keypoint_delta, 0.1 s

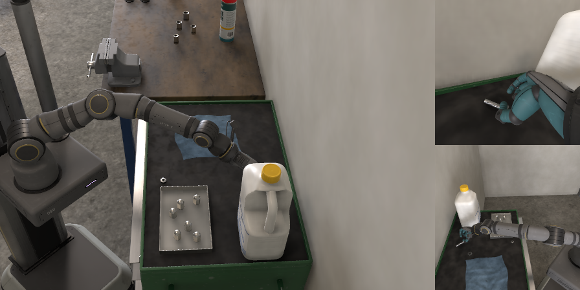R 175 1060 946, 50 83 26, 63 -13 -77, 12, tips 14 22 90, 14 57 91, 5 36 62. Camera 1099, 3 71 71, 100 -4 0

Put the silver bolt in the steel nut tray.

R511528507504498495498499502t500500500i500500500m500500500
